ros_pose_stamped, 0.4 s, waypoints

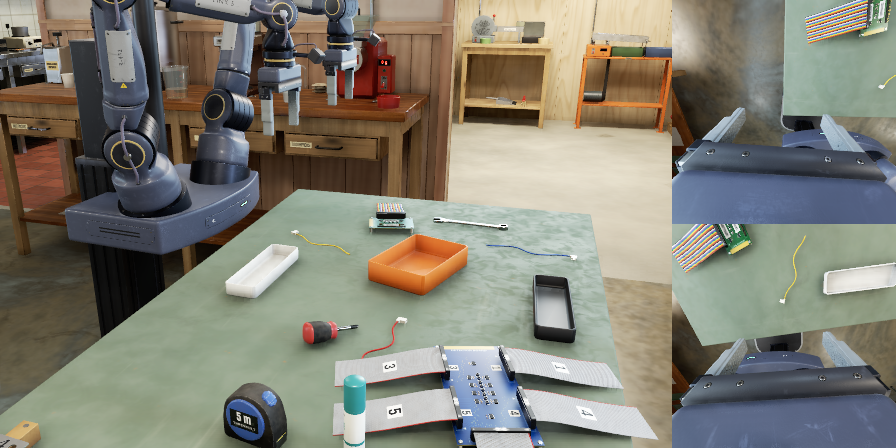R 367 -90 245, 0 0 -100, 0 -100 0, 110. L 371 248 256, 0 0 -100, 0 -100 0, 110. Base. Camera 963 -1294 496, -35 88 -33, 93 36 0
right_pose: {position: {x: 0.3667, y: -0.0902, z: 0.2447}, orientation: {x: 1.000, y: 0.000, z: -0.001, w: 0.000}}
right_gripper: {position: 0.1100}
left_pose: {position: {x: 0.3712, y: 0.2479, z: 0.2557}, orientation: {x: 1.000, y: 0.000, z: -0.001, w: 0.000}}
left_gripper: {position: 0.1100}
base: {forward: 0.0000, left: 0.0000, turn_left: 0.000}

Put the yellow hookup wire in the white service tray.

right_pose: {position: {x: 0.3898, y: -0.1020, z: 0.1778}, orientation: {x: 0.998, y: -0.069, z: 0.001, w: -0.001}}
right_gripper: {position: 0.0700}
left_pose: {position: {x: 0.3709, y: 0.2478, z: 0.2559}, orientation: {x: 1.000, y: 0.000, z: 0.000, w: 0.000}}
base: {forward: 0.0002, left: 0.0002, turn_left: 0.000}
